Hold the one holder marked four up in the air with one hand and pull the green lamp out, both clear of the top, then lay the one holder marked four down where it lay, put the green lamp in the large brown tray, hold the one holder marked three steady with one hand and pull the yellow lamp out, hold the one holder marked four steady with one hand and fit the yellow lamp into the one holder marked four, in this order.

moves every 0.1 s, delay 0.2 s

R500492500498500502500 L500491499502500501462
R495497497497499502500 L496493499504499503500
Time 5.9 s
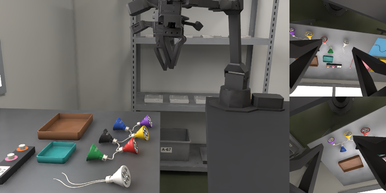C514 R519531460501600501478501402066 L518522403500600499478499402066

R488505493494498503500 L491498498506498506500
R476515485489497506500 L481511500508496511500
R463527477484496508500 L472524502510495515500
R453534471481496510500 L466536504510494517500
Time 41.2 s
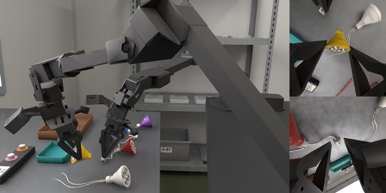C514 R474585413459589478495473404028 L461572393529594517535506407048

R495493498
hold
hold
R499493497499499501500
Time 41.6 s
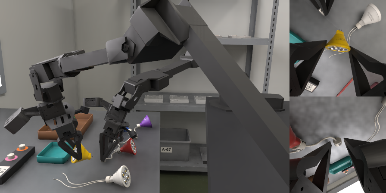C514 R473587413459589477495473404029 L461572393529594517536506407048

R501492496499499500500
R502492495
R503492495
hold
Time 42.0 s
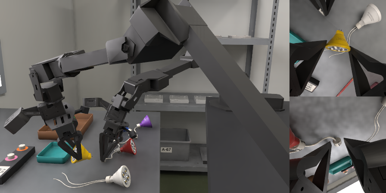C514 R473587413460589477496473404028 L461572393529594517536506407048

hold
R502490494498499500500
R502488493
hold
R502488493
hold
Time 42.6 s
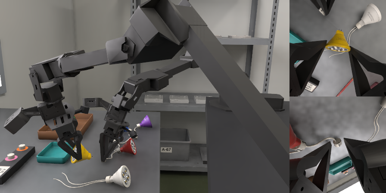C514 R473587413461589477495473404028 L461572393529594517536506407048

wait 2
R497491498
R496494501499500501500
R495495502
hold
L497492502501499501500
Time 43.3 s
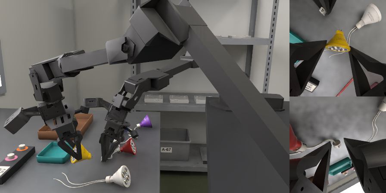C514 R474586412461589477496473404028 L461572393529594517536506407048

R497494500
hold
R497494500499500501493
R497496500
R498498500499500500476
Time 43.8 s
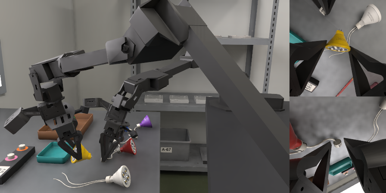C514 R474587413461589477496473404028 L461572393529594517536506407048

hold
R498495499499500501500
R497481497499499503500
R495466494498498506500
